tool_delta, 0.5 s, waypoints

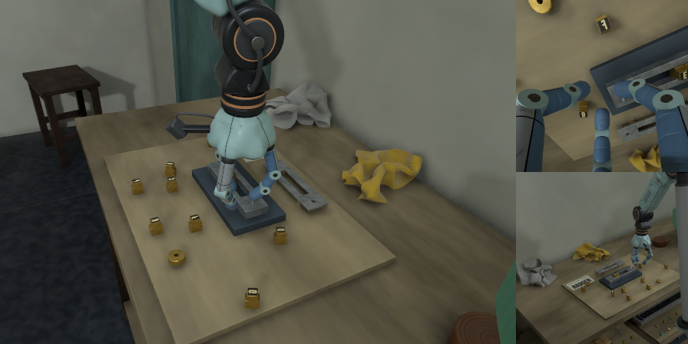R -12 357 501, -1 100 9, 43 -7 90, 30, tips 0 -23 146, 20 12 146, -20 12 146. Base. Camera 449, 3 53 84, 100 -5 0

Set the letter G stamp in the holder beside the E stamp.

R443417491508498381501t500500499i501500500m500500500 B500500500
